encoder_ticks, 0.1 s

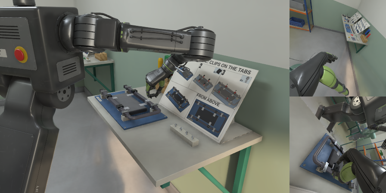R joints 73 73 -91 99 126 -73 -127, 375 -298 97, 26 24 -94, -69 72 -1, 12, tips 15 27 124, 15 64 125, 7 45 63, -10 42 56, -22 42 51. L joints -36 62 83 125 80 -91 89, 332 480 368, 57 -50 -65, -45 -85 26, 96, tips 15 12 123, 21 -106 124, 4 -106 125, -13 -107 122, -28 -104 102. Torso joints 463. Base. Camera -515 -598 467, 87 33 -37, 36 -93 0
2881,2881,1015,3169,3476,1218,602,12,15,27,124,15,64,125,7,45,63,-10,42,56,-22,42,51,1636,2757,2991,3470,2963,1008,3064,96,15,12,123,21,-106,124,4,-106,125,-13,-107,122,-28,-104,102,463,0,0,2048

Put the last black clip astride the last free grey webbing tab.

2907,2784,975,3096,3482,1212,567,0,16,41,120,17,49,120,7,45,63,-11,42,57,-21,41,52,1636,2757,2992,3470,2965,1006,3064,96,15,12,123,21,-106,124,4,-106,125,-13,-107,122,-28,-104,102,463,0,0,2048
